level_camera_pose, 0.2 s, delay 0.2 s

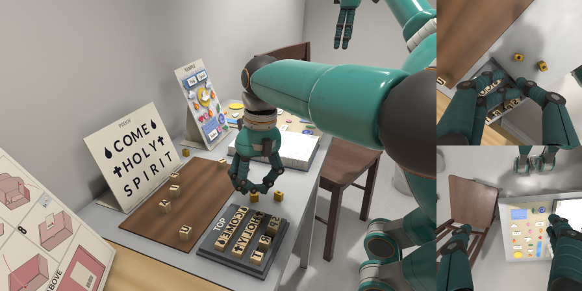R 383 180 995, 0 100 0, -47 0 -88, 126, tips 0 -75 146, 12 74 147, -12 74 147. L 58 382 518, -5 100 1, 95 5 31, 6, tips 0 20 145, 12 -17 147, -12 11 130. Base. Camera 1223, -2 47 88, 100 4 0
R596545499500600500453500412126t500500500i500500500m500500500 L514596380495600501595505531006t500500500i500500500m500500500 B500500500

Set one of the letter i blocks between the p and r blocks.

L506596403497600500575502567007
